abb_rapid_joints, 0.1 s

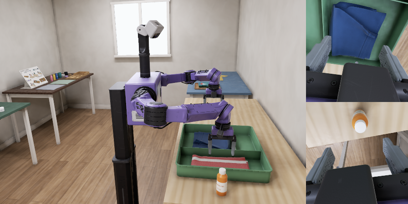R joints 118 74 58 112 -55 -99 -20, 455 -348 242, 0 0 -100, 100 -7 0, 94. L joints 88 36 103 106 -44 -126 21, 461 95 312, 0 0 -100, -100 7 0, 94. Torso joints 842. Base. Camera 282 -1440 831, -13 95 -30, 99 12 -4
T_ROB_R: MoveAbsJ [117.6,74.3,58.2,112.3,-54.5,-99.3,-19.9], vmax, fine, tool0;
T_ROB_R: g_MoveTo 94.0;
T_ROB_L: MoveAbsJ [87.7,36.0,102.6,106.2,-44.1,-126.4,20.8], vmax, fine, tool0;
T_ROB_L: g_MoveTo 93.6;
Set_torso [842.0];
Set_base [0.0,0.0,0.0];

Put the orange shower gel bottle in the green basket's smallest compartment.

T_ROB_R: MoveAbsJ [117.0,73.9,58.0,112.5,-55.8,-98.1,-19.9], vmax, fine, tool0;
T_ROB_R: g_MoveTo 84.0;
T_ROB_L: MoveAbsJ [87.7,36.0,102.6,106.3,-44.2,-126.3,20.8], vmax, fine, tool0;
